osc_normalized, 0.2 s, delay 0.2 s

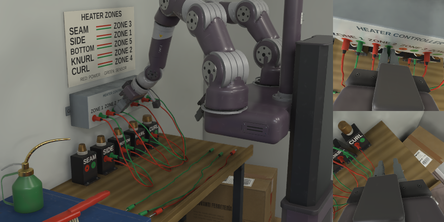R 387 -302 154, 62 -32 -71, -46 -89 -1, 28. L 559 25 237, 70 2 -71, 3 -100 0, 9. Base. Camera -484 1351 680, 52 -82 -26, -85 -53 -1

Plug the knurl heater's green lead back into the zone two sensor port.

[0.003, 0.001, -0.001, 0.000, 0.000, 0.000, 0.41, -0.037, 0.000, -0.008, -0.004, 0.028, -0.003, 1.00, 0.000, 0.000, 0.000]
